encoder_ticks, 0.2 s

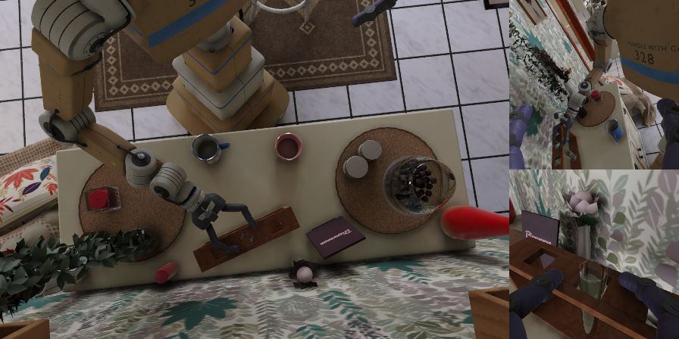R joints -11 35 -4 108 -5 -24 126, 504 -380 194, 92 6 -38, 7 -100 0, 58, tips 0 -41 146, 0 34 147. L joints 102 36 -77 88 -46 68 133, 352 57 569, -49 -82 -29, -71 57 -41, 126, tips 0 75 146, 0 -74 147. Torso joints 692. Camera 479 -297 1104, -8 7 -99, 74 68 -1
1921,2451,2002,3281,1989,1771,3484,58,0,-41,146,0,34,147,3207,2463,1170,3047,1525,2825,3556,126,0,75,146,0,-74,147,692

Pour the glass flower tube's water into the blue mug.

1936,2446,1996,3268,1987,1771,3480,36,0,-29,146,0,22,147,3206,2463,1172,3048,1525,2826,3557,126,0,75,146,0,-74,147,692
